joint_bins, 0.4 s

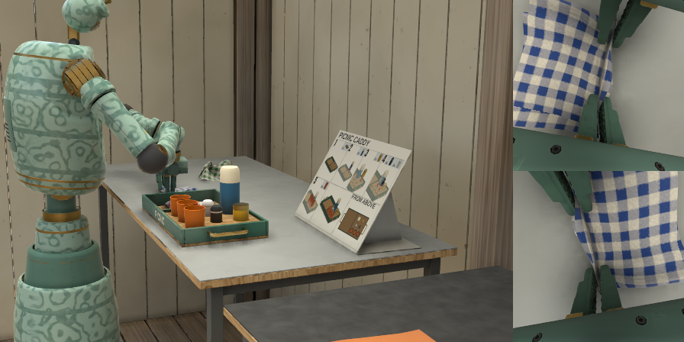R joints 40 29 -64 113 84 -114 14, 358 -81 15, 0 15 -99, 100 2 0, 8. L joints 58 28 -86 110 79 -81 15, 354 8 17, 0 -35 -94, -100 -1 1, 5. Torso joints 340. Base. Camera -256 -2447 556, 36 91 -19, 93 -37 0

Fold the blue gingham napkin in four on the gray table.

129 127 129 126 129 128 126 18 129 128 129 126 129 128 126 17 128 128 128 128
